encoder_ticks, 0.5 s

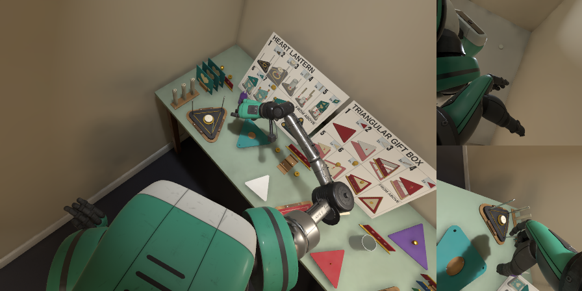R joints 45 65 -34 100 92 -59 -66, 551 -282 117, 40 -7 -91, 22 98 3, 51, tips 15 2 124, 15 91 125, 6 44 74, -10 40 66, -22 39 60. L joints -54 14 1 133 20 86 -73, 223 304 240, 53 65 54, 3 62 -78, 96, tips 15 12 123, 21 -106 124, 4 -106 125, -13 -107 122, -28 -104 102. Torso joints 236. Base. Camera 90 -29 945, 37 -14 -92, -13 -99 10
2559,2782,1661,3185,3097,1374,1297,51,15,2,124,15,91,125,6,44,74,-10,40,66,-22,39,60,1432,2203,2065,3563,2275,3032,1217,96,15,12,123,21,-106,124,4,-106,125,-13,-107,122,-28,-104,102,236,0,0,2048

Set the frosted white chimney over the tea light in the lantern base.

2372,3219,1639,3373,3433,1686,1204,51,15,2,124,15,91,125,6,44,74,-10,40,66,-22,39,60,1431,2203,2064,3563,2276,3031,1217,96,15,12,123,21,-106,124,4,-106,125,-13,-107,122,-28,-104,102,236,0,0,2048
